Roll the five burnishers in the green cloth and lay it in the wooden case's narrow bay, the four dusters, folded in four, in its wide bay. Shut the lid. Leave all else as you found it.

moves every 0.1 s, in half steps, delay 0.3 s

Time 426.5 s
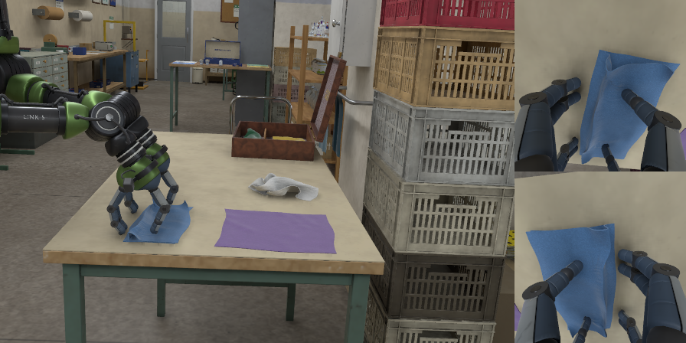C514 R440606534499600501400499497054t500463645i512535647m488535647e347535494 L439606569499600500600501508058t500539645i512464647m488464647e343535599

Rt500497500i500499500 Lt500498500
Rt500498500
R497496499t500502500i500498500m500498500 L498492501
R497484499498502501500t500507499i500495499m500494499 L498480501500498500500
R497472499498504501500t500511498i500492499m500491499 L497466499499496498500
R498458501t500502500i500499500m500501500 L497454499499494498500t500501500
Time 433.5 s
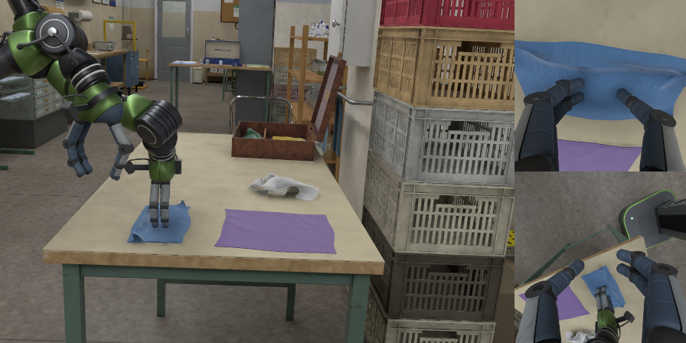C514 R431564493500600500405500531046t500468646i512531646m488531647e333535490 L450606551500600499496501600046t500532645i512469647m488470647e381520575

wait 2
Lt500495500i500504500m500504500
L496504501
Li500505500m500505500
L496504501t500495500i500505500m500504500
Lm500504500
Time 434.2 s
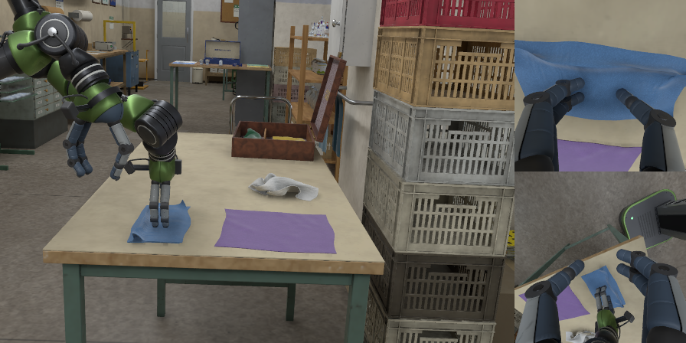C514 R431564493500600500405500531046t500468646i512531646m488531647e333535490 L450606551500600500496500600042t500530645i512471646m488471646e381520575

Lt500495500i500504500m500504500
Lt500496500i500504500m500504500
Lt500496500i500504500m500504500
Lt500496500i500504500m500504500
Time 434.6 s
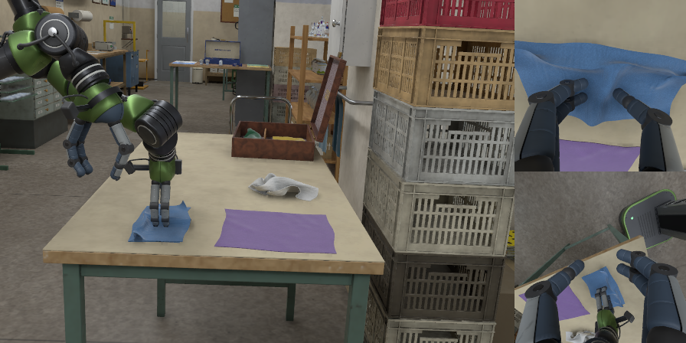C514 R431564493500600500405500531046t500468646i512531646m488531647e333535490 L450606551500600500496500600034t500526645i512476646m488475646e381520575

Lt500496500i500504500m500504500
Lt500496500i500504500m500504500
Lt500496500i500504500m500504500
Lt500496500i500504500m500504500
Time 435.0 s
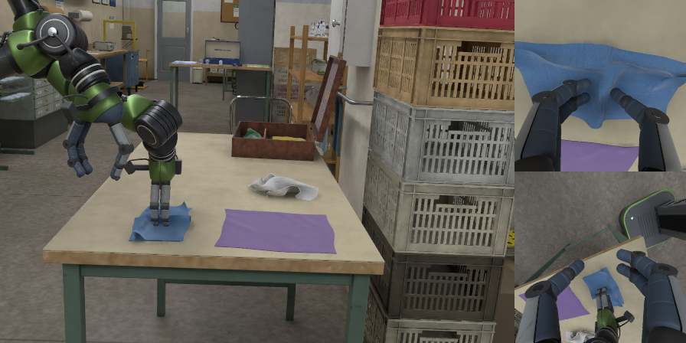C514 R431564493500600500405500531046t500468646i512531646m488531647e333535490 L450606551500600500496500600026t500522645i512480646m488479646e381520575

L496506501t500496500i500504500m500504500
Lt500496500i500504500m500504500
Li500504500m500504500
L497504503t500496500i500504500m500504500
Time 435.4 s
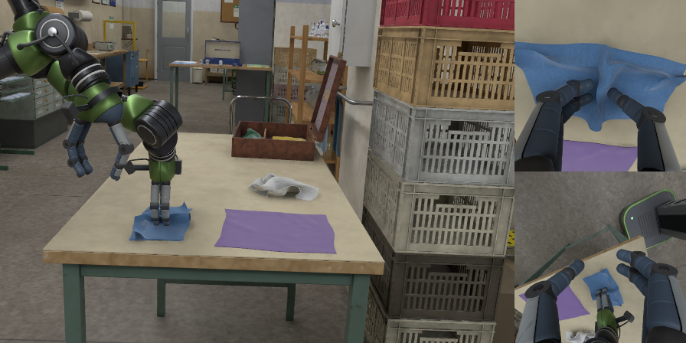C514 R431564493500600500405500531046t500468646i512531646m488531647e333535490 L450606551500600500496500600017t500518645i512484646m488483646e381520575

Li500504500m500504500
Lt500496500i500504500m500504500
Li500504500m500504500
Lt500496500i500504500m500504500
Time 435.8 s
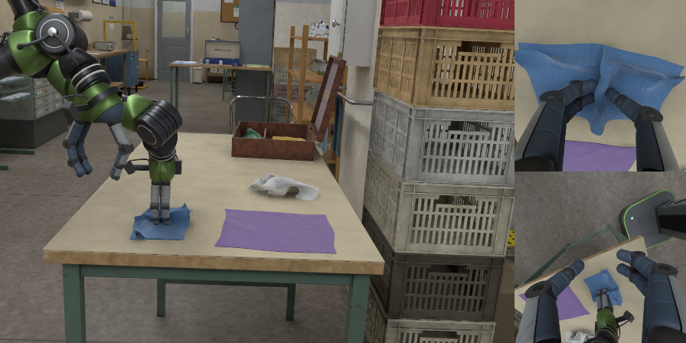C514 R431564493500600500405500531046t500468646i512531646m488531647e333535490 L450606551500600499496501600010t500515645i512487646m488487646e381520575

Lt500496500i500505500m500505500
Li500505500m500505500
L495506504t500496500i500505500m500505500
L495506504t500495500i500506499m500506499
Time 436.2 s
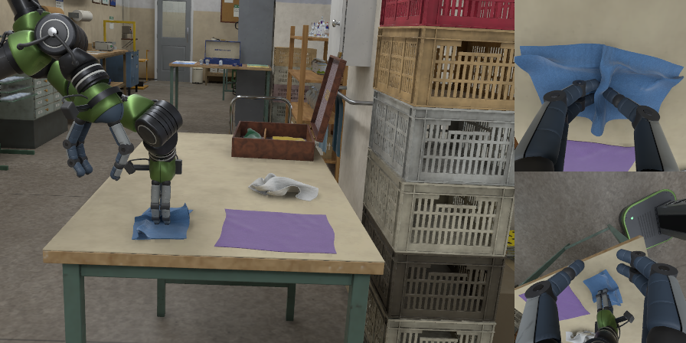C514 R431564493500600500405500531046t500468646i512531646m488531647e333535490 L450606551500600499496501600005t500512645i512490647m488490647e381520575

Lt500499500i500504499m500502499
Lt500496498i500505498m500505498
L495506504t500492497i500508497m500508497
Lt500491496i500509496m500509496
L495504504i500508497m500509497
hold
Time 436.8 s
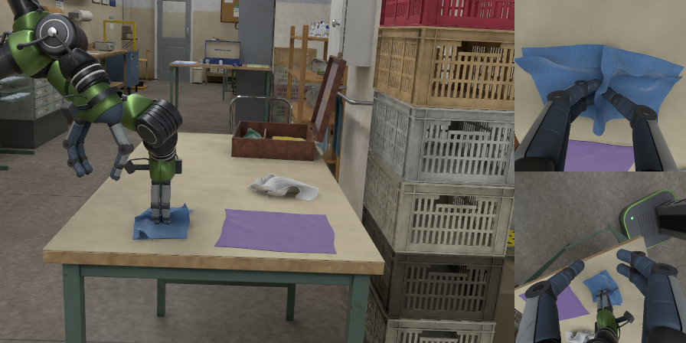C514 R431565493500600500405500531046t500468646i512531646m488531647e333535490 L450606551500600499496501600002t500511646i512492647m488491647e381520575

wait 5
L498494505t500488495i500510496m500512495
L498490507t500487494i500511495m500513495
L499480509500502500500i500511495
L501470508t500487494m500512495
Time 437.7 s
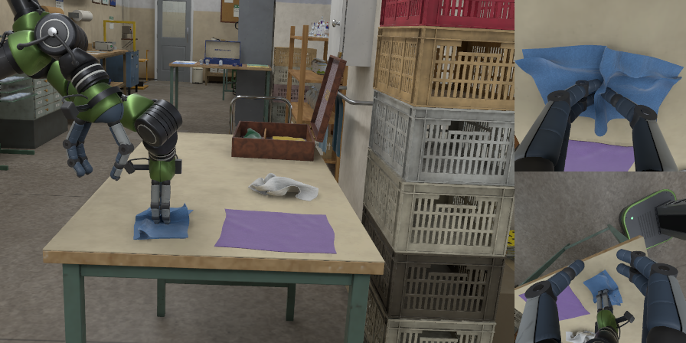C514 R431564493500600500405500531046t500468646i512531646m488531647e333535490 L450605551500600499496501600000t500510645i512493647m488491647e380521575

L501462508502504499500
L503458509502504499500
L503458509502504499500
L508456510500504500500
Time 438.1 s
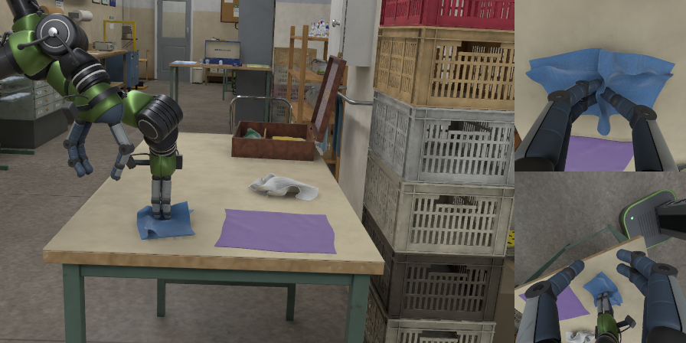C514 R431564493500600500405500531046t500468646i512531646m488531647e333535490 L450602552500600499497501600000t500509645i512493647m488493647e379522577

L510456511500506500500
L513454514500506500500
L516452516500506500500
L517452519500506500500
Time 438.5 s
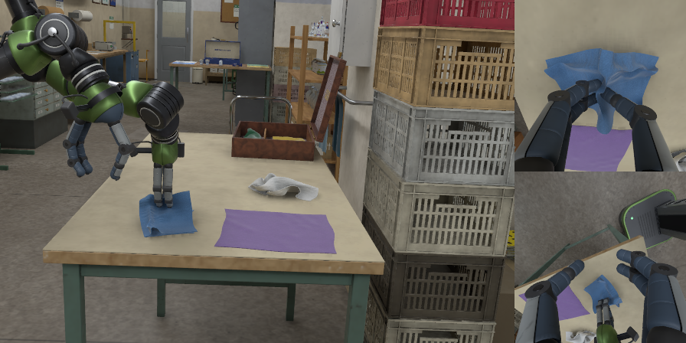C514 R431564493500600500405500531046t500468646i512531646m488531647e333535490 L452595554500600500500500600000t500509645i512493647m488493647e378523578

L518450521500508500500
L519450523500508500500i500511495
L519448531500508500500
L519444542500506500500
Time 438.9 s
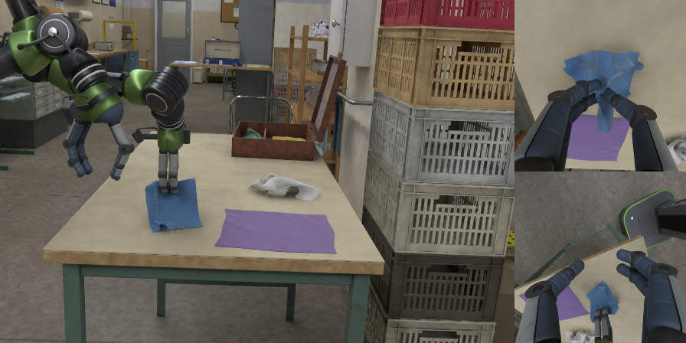C514 R431564493500600500405500531046t500468646i512531646m488531647e333535490 L455587556500600500503500600000t500509645i512493647m488493647e378523579

L519442555500506500500
L518442564500506500500
L516446564502506499500
L513454557502506499500
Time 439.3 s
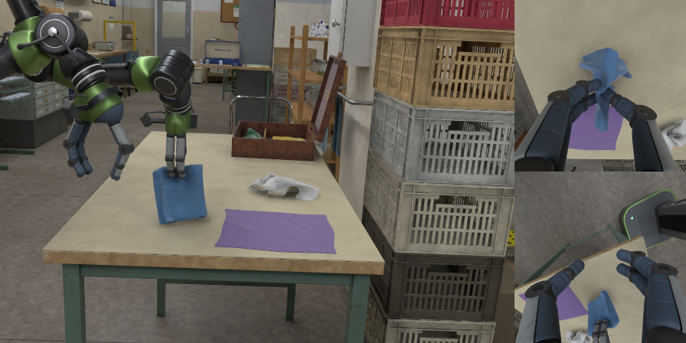C514 R431564493500600500405500531046t500468646i512531646m488531647e333535490 L458579562500600500507500600000t500509645i512494647m488493647e379523581

L507470538
L503484520
hold
hold
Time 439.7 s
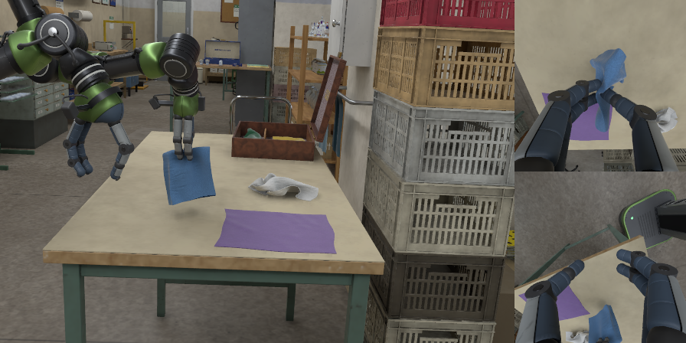C514 R431564493500600500405500531046t500468646i512531646m488531647e333535490 L461571571500600500510500599000t500509645i512494647m488493647e379524585

hold
hold
hold
hold
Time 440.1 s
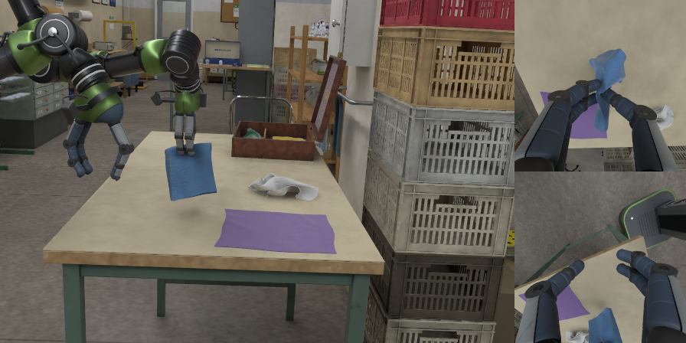C514 R431564493500600500405500531046t500468646i512531646m488531647e333535490 L461570572500600500511500599000t500509645i512494647m488493647e379524585

hold
L497498499
hold
hold
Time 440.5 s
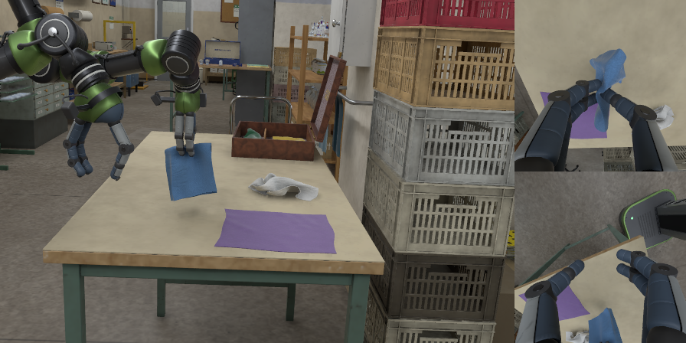C514 R431564493500600500405500531046t500468646i512531646m488531647e333535490 L461570572500600500511500599000t500509645i512494647m488493647e379524585

hold
hold
hold
hold
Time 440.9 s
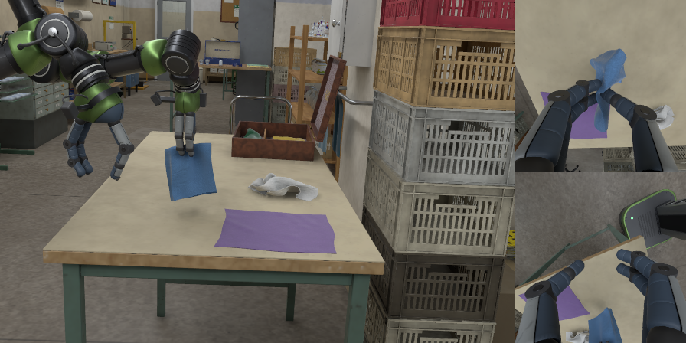C514 R431564493500600500405500531046t500468646i512531646m488531647e333535490 L461570572500600500511500599000t500509645i512494647m488493647e379524585

hold
hold
hold
hold
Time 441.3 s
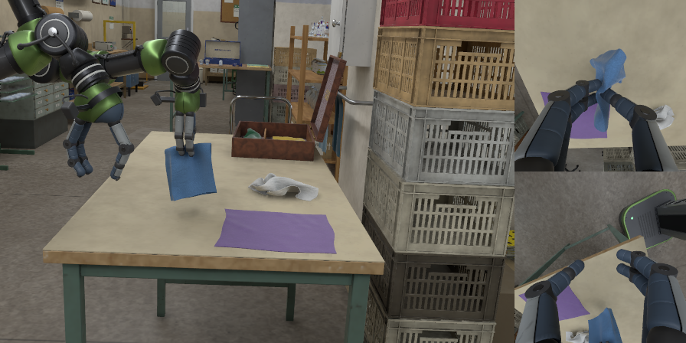C514 R431564493500600500405500531046t500468646i512531646m488531647e333535490 L461570572500600500511500599000t500509645i512494647m488493647e379524585

hold
hold
hold
hold
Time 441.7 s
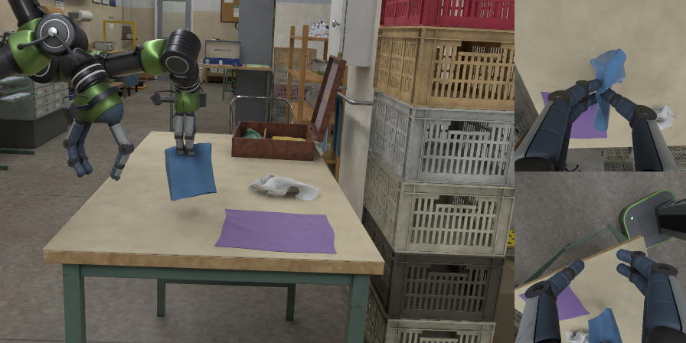C514 R431564493500600500405500531046t500468646i512531646m488531647e333535490 L461570572500600500511500599000t500509645i512494647m488493647e379524585

L494496521500498500500
L493492542
L489488567500496500500
L487484585500494500500
L486482600500492500500
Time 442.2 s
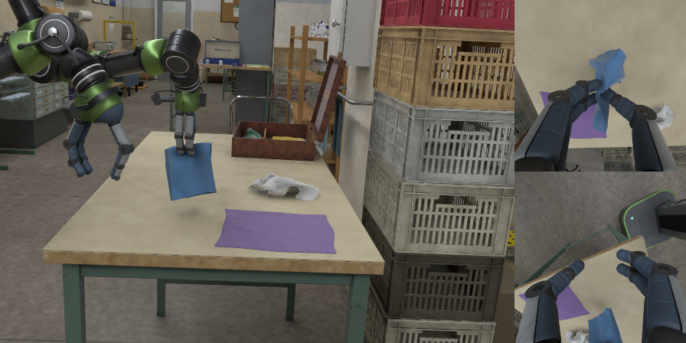C514 R431565493500600500405500531046t500468646i512531646m488531647e333535490 L461570574500600500510500599000t500509645i512494647m488493647e378524586

L486480613500490500500
L483480622500490500500
L482478627500490500500
L481478629500490500500
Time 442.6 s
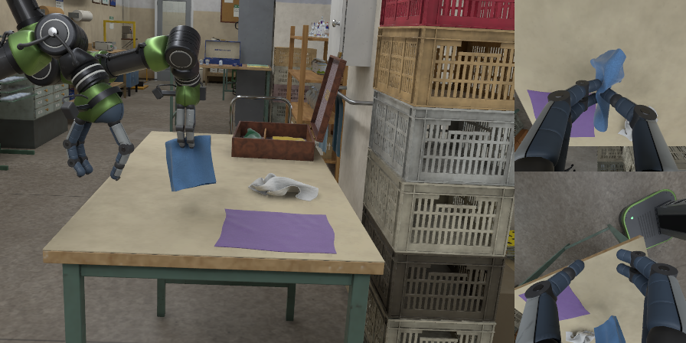C514 R431564493500600500405500531046t500468646i512531646m488531647e333535490 L459568589500600500506500600000t500509645i512494647m488493647e375526592

L481478629500490500500
L482478627500490500500
L483480622502490499500
L485480611502490499500
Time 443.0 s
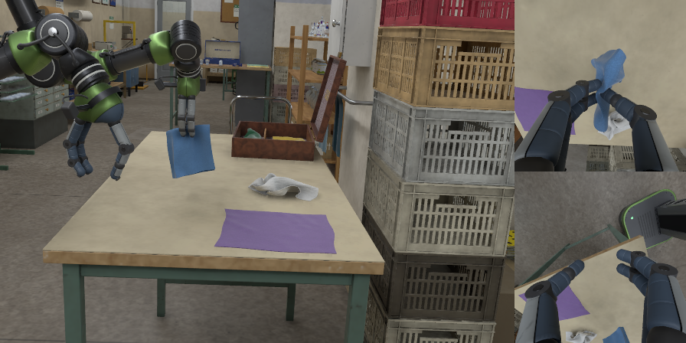C514 R431564493500600500405500531046t500468646i512531646m488531647e333535490 L457564609500600499501501600000t500509645i512494647m488493647e373528598

L486482600502492499500
L488484582500494500500
L489488565500496500500
L493492541
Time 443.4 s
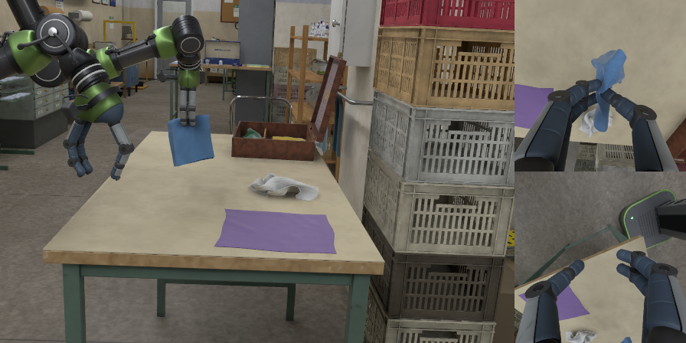C514 R431564493500600500405500531046t500468646i512531646m488531647e333535490 L455561628500600499495501600000t500509645i512494647m488493647e373528604

L494494521502498499500
hold
hold
hold
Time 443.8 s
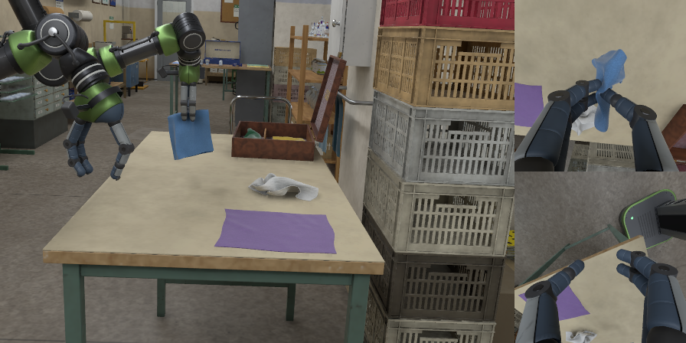C514 R431564494500600500405500531046t500468646i512531646m488531647e333535490 L454560636500600499493501600000t500509645i512494647m488493647e373528606

hold
hold
B500501500
B502508499
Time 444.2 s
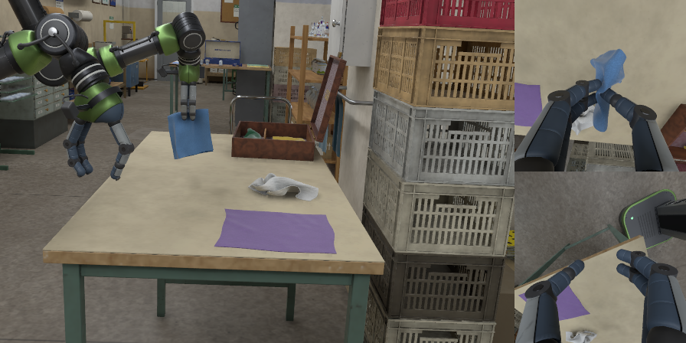C514 R431564493500600500405500531046t500468646i512531646m488531647e333535490 L454560637500600500493500600000t500509645i512494647m488493647e373528606

B506520497
R499498504 B510534494
L502506512498500501500 B513545493
B515552492
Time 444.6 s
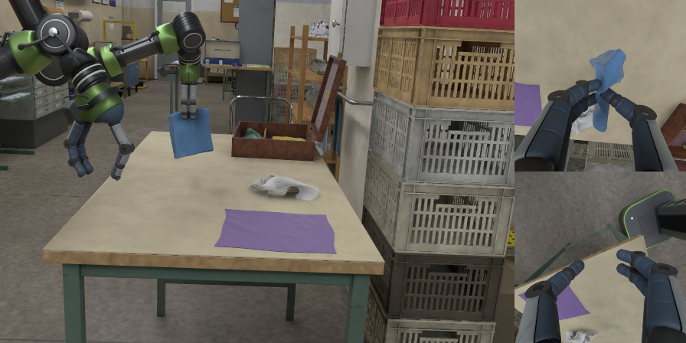C514 R432565495500600500405500531046t500468646i512531646m488531647e333535493 L455559638500600500493500600000t500509645i512494647m488493647e374528610

B516555492
B516553492
L496494493 B514547492
B511537493
